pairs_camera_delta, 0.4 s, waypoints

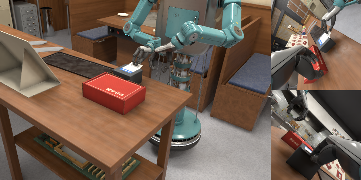R 7 -145 1384, -46 87 -17, -37 -37 -85, 0, tips 15 39 124, 21 53 126, 4 55 125. L 112 -101 1173, -18 93 32, 89 29 -35, 36, tips 15 -22 124, 21 -72 125, 4 -73 125. Base. Camera 630, 6 -87 -48

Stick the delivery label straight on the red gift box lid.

R: position x=-2 y=-1 z=-3 rotation rx=+0.4 ry=+0.1 rz=-0.1 grip=+1 thumb thumb_x=+1 thumb_y=+7 thumb_z=-2 index index_x=-1 index_y=-10 index_z=-4 middle middle_x=+0 middle_y=-3 middle_z=-2 | L: position x=+0 y=+0 z=+0 grip=+1 thumb thumb_x=+0 thumb_y=+0 thumb_z=+0 index index_x=+0 index_y=+0 index_z=+0 middle middle_x=+0 middle_y=+0 middle_z=+0 | base forward=+0 left=+0 turn_left=+0.0
